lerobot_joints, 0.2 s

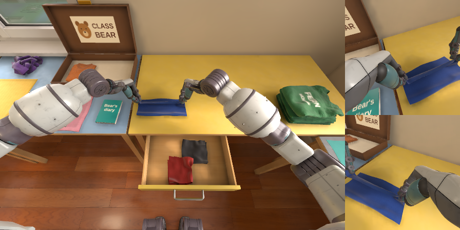R joints 53 35 -44 110 36 -68 52, 674 -53 797, -12 35 -93, 99 9 -10, 0, tips 20 48 153, 31 61 155, 10 61 155. L joints 57 54 -49 110 51 -54 50, 673 191 799, -13 -35 -93, -99 8 10, 0, tips 20 -53 153, 31 -64 155, 6 -58 153. Torso joints 465. Base. Head 0 58. Camera 193 0 1410, 53 0 -85, 0 -100 0
{"right_j1.pos": 53.1, "right_j2.pos": 35.5, "right_j3.pos": -43.7, "right_j4.pos": 110.1, "right_j5.pos": 36.5, "right_j6.pos": -68.3, "right_j7.pos": 52.2, "right_grip.pos": 0, "right_thumb_x.pos": 20.1, "right_thumb_y.pos": 48.5, "right_thumb_z.pos": 153.2, "right_index_x.pos": 30.6, "right_index_y.pos": 61.4, "right_index_z.pos": 154.6, "right_middle_x.pos": 9.6, "right_middle_y.pos": 60.5, "right_middle_z.pos": 154.6, "left_j1.pos": 56.9, "left_j2.pos": 54.0, "left_j3.pos": -49.3, "left_j4.pos": 109.7, "left_j5.pos": 50.9, "left_j6.pos": -54.5, "left_j7.pos": 49.8, "left_grip.pos": 0, "left_thumb_x.pos": 20.0, "left_thumb_y.pos": -53.2, "left_thumb_z.pos": 152.8, "left_index_x.pos": 31.5, "left_index_y.pos": -63.6, "left_index_z.pos": 155.3, "left_middle_x.pos": 6.2, "left_middle_y.pos": -58.1, "left_middle_z.pos": 153.4, "t1.pos": 465.0, "forward.pos": 0.0, "left.pos": 0.0, "turn_left.pos": 0.0, "pan.pos": 0.1, "tilt.pos": 58.0}

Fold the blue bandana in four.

{"right_j1.pos": 53.2, "right_j2.pos": 35.6, "right_j3.pos": -43.6, "right_j4.pos": 110.2, "right_j5.pos": 36.5, "right_j6.pos": -68.5, "right_j7.pos": 52.2, "right_grip.pos": 0, "right_thumb_x.pos": 25.8, "right_thumb_y.pos": 82.7, "right_thumb_z.pos": 137.8, "right_index_x.pos": 28.5, "right_index_y.pos": 38.3, "right_index_z.pos": 143.5, "right_middle_x.pos": 7.3, "right_middle_y.pos": 49.2, "right_middle_z.pos": 148.1, "left_j1.pos": 57.0, "left_j2.pos": 54.0, "left_j3.pos": -49.3, "left_j4.pos": 109.8, "left_j5.pos": 50.9, "left_j6.pos": -54.5, "left_j7.pos": 49.7, "left_grip.pos": 0, "left_thumb_x.pos": 26.1, "left_thumb_y.pos": -84.8, "left_thumb_z.pos": 137.3, "left_index_x.pos": 27.9, "left_index_y.pos": -38.3, "left_index_z.pos": 143.5, "left_middle_x.pos": 6.9, "left_middle_y.pos": -49.6, "left_middle_z.pos": 148.5, "t1.pos": 465.1, "forward.pos": 0.0, "left.pos": 0.0, "turn_left.pos": 0.0, "pan.pos": 0.1, "tilt.pos": 58.0}
